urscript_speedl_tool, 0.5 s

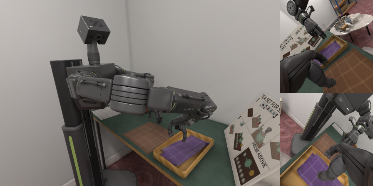R 147 356 506, 0 100 0, -66 0 75, 50, tips 12 8 104, 20 70 106, 5 71 106, -9 33 56, -18 33 50. L 64 366 693, 0 100 0, -65 0 76, 50, tips 13 -8 105, 20 -71 105, 5 -71 106, -8 -34 56, -18 -33 50. Base. Camera 483, -2 27 96, 100 6 0

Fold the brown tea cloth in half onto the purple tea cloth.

speedl(in_tool([0.022, 0.101, 0.006, 0.00, 0.00, 0.00]), a=5) # right
rq_move(97) # right
set_thumb([0.000, 0.000, 0.000]) # right
set_index([0.000, 0.000, 0.000]) # right
set_middle([0.000, 0.000, 0.000]) # right
set_ring([0.000, 0.000, 0.000]) # right
set_little([0.000, 0.000, 0.000]) # right
speedl(in_tool([-0.046, 0.025, 0.014, 0.00, 0.00, 0.00]), a=5) # left
rq_move(96) # left
set_thumb([0.000, 0.000, 0.000]) # left
set_index([0.000, 0.000, 0.000]) # left
set_middle([0.000, 0.000, 0.000]) # left
set_ring([0.000, 0.000, 0.000]) # left
set_little([0.000, 0.000, 0.000]) # left
set_base([0.000, 0.000, 0.000])
